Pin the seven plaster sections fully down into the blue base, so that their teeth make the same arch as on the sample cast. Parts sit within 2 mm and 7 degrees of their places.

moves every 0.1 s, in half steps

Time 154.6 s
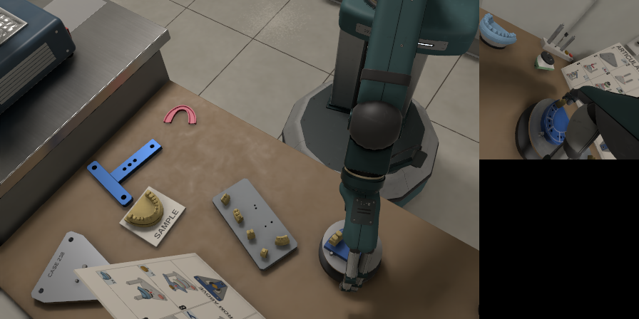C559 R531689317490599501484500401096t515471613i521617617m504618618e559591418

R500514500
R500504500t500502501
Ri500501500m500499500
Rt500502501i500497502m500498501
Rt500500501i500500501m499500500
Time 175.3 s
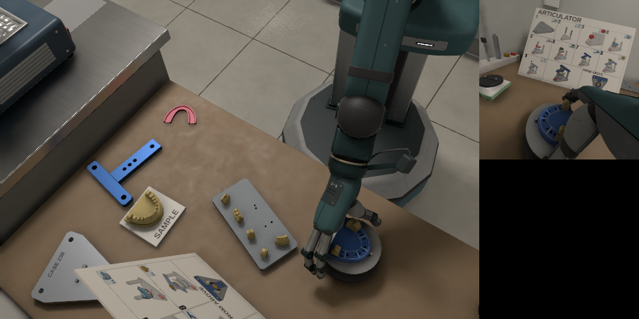C559 R530690317530588463422500438096t515476617i521617617m504617619e558589421

R500458500
R500436500
R500432500
R500446500
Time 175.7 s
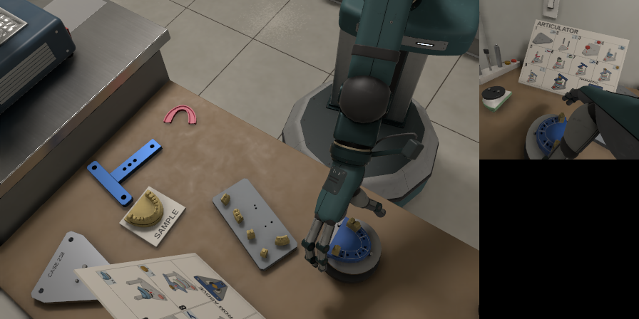C559 R530679317530588463422500438096t515476617i521617617m504617619e560585427

R500470500
R500488500
hold
hold
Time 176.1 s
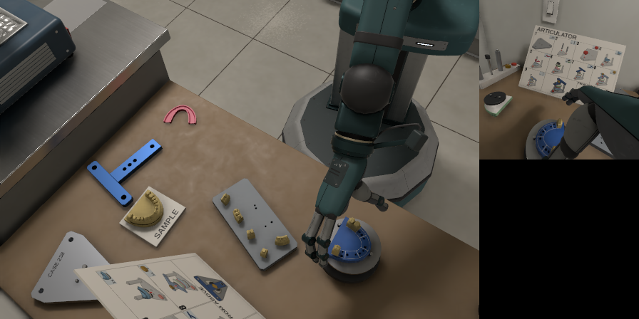C559 R530674317530588463422500438096t515476617i521617617m504617619e560584429

hold
Ri499499501m500499500
Rt500503502i498497503m499483502
Rt500507504i496493505m500447491
Rt501510505i495490505m501433468
Rt500509504i496491504m502449456
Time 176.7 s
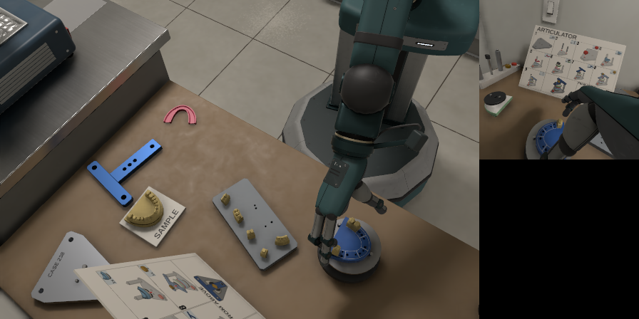C559 R530674317530588463422500438096t515480620i518613621m504580617e560584429

Rm502478470
Rm501495488
Rm501499494
hold
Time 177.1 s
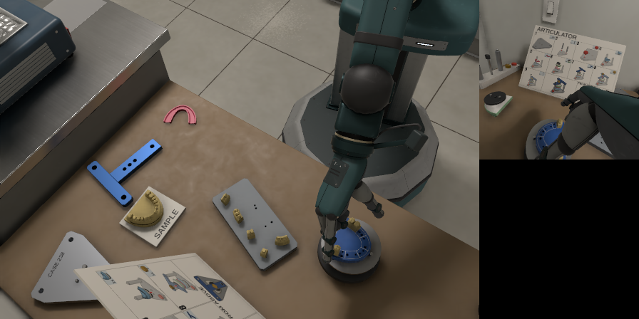C559 R530674317530588463422500438072t515488623i515606624m506544579e560584429

R497500500t500517502i500488502
R492498499502498503500
R483496500505496507500t500515501i500487501
R470492499509492509500t500510500i500489500
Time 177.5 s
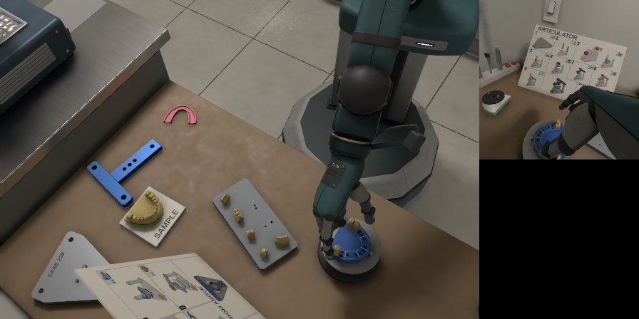C559 R528674317528589465423499437050t515504625i515593626m507544575e560584428

R460490499511490512500t500511500i500489500
R453488499513488515500t500512500i500489500
R447488501516486516500t500511500i500489500
R446488499516486516500t500509500i500489500
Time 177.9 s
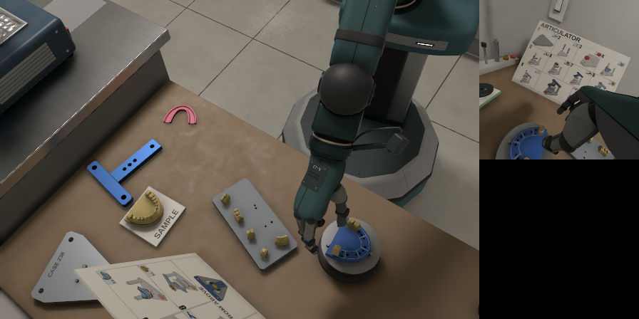C559 R519672317521595476429498430030t515517625i515579626m507544575e557586426

R446490499515486514500t500509500i500488500
R446496499515484514500t500506500i500495500
R444506501516484513500t501508498i501490498m500500499
R446518499516484513500t500504500i500496500
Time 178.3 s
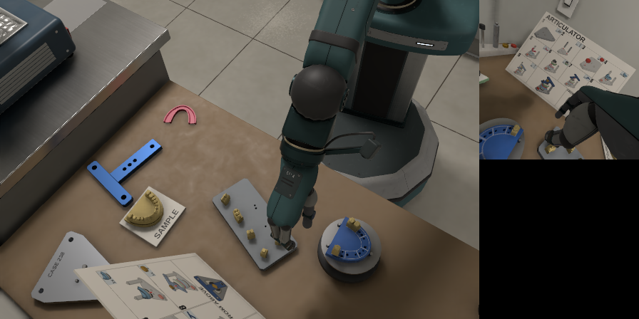C559 R507672318513599489437500422016t515526625i516568625m507544574e552590423

R448530500514484512500t501509498i501490498m500500499
R453538499513484511500t499500500i499500500m499500500
R460540499511486509500t500508498i500492498m500500499
R468538500509490506500t499497501i499504501m500500501
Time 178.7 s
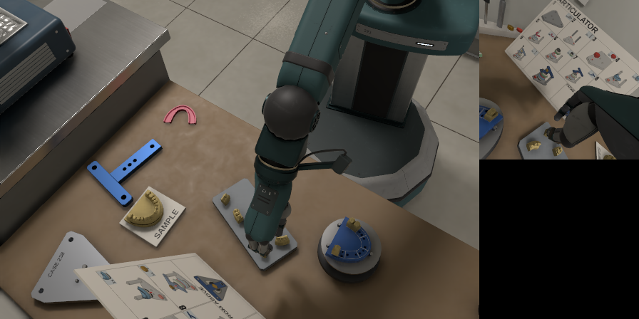C559 R498678318507600500446503416008t516531624i516562624m506544574e546597417

R478530501505494504500
R488524501502496503500
R496518501
R498510501
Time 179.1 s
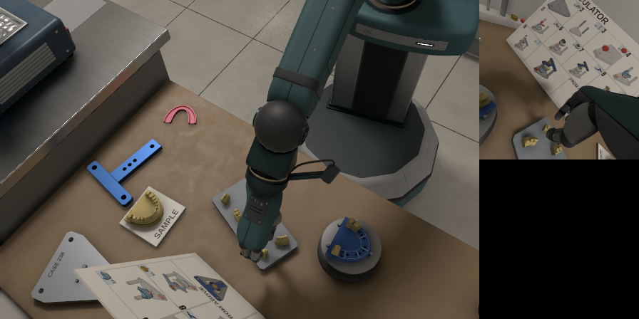C559 R494684318504600504449505414011t515529624i515565625m506544575e544600415

R498504501
hold
R500502500
hold
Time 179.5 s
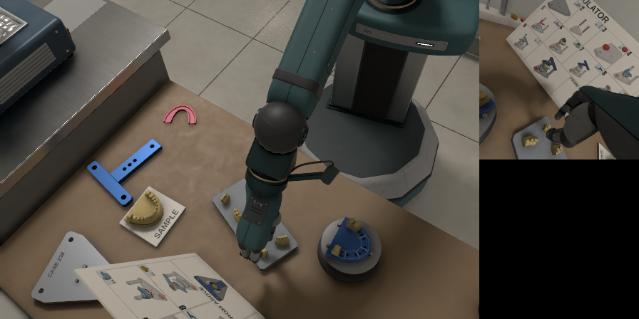C559 R494685318504600503449505414011t515529624i515565625m506544575e544600415

hold
hold
R500510500501496502500
R500524500502494503500
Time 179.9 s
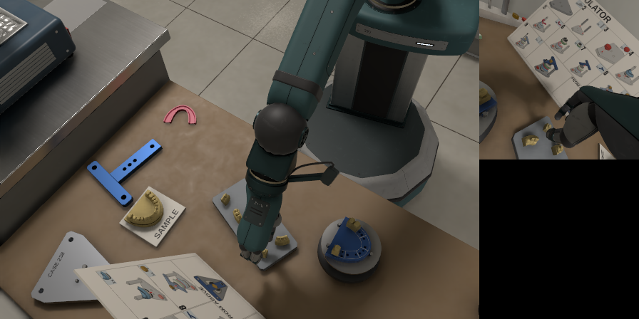C559 R494687318503600504451505413011t515529624i515565625m506544575e544600415

R502532499
R500530500
R500522500
R500514500
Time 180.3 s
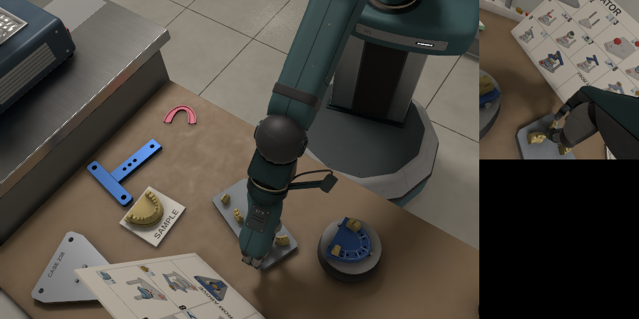C559 R494693318502600505451505413011t515529624i515565625m506544575e543602413

hold
R500502500
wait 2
Rt500506500i500496500
hold
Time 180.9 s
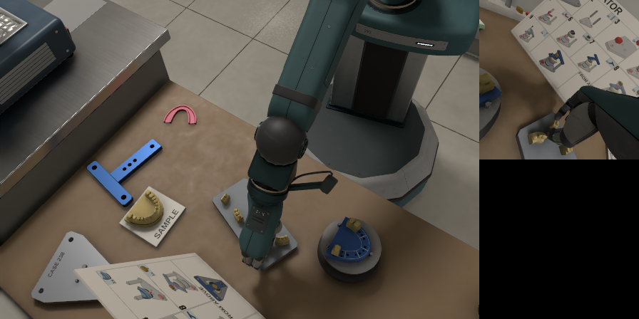C559 R494693318502600504451505413010t515530625i515565625m506544575e543603413

Rt500506500i500495500
Rt500505500i500495500
Rt500505500i500495500
Rt500502499i500498499
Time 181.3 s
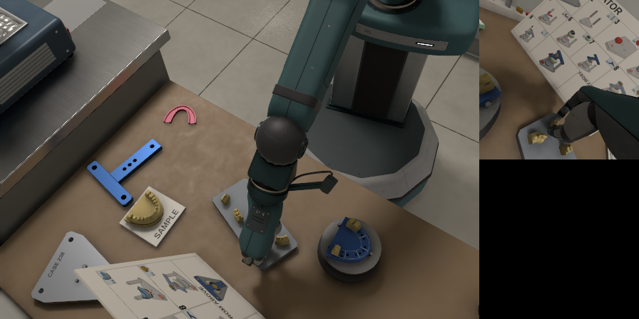C559 R494693318502600504451505413003t515535625i515560626m506544575e543603413

Rt501506498i501494498m500500498
Rt501510496i501491496m500500497
Ri501490497m500500497
Rt501511497i502490497m500500497
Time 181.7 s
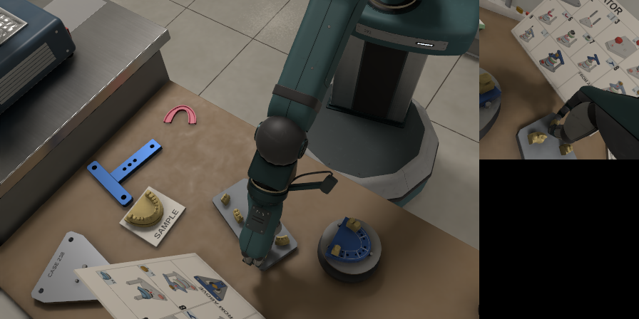C559 R494693318502600504451505413001t515536624i516559625m507544572e543603413

Rm500500497
Rm500500497
Rm500500497
hold
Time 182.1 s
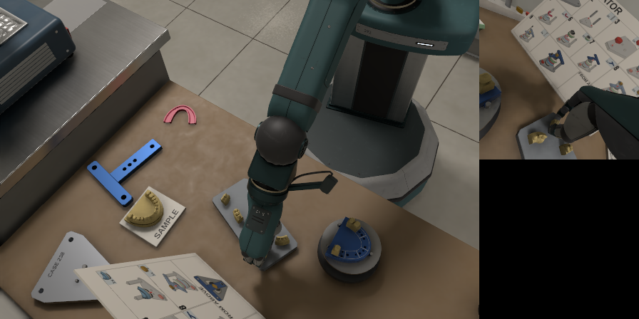C559 R494693318502600504451505413001t515536624i516560625m507544569e543603413

Rm500500497
hold
R500496500m500500497
R500492500
R500484500m500500497
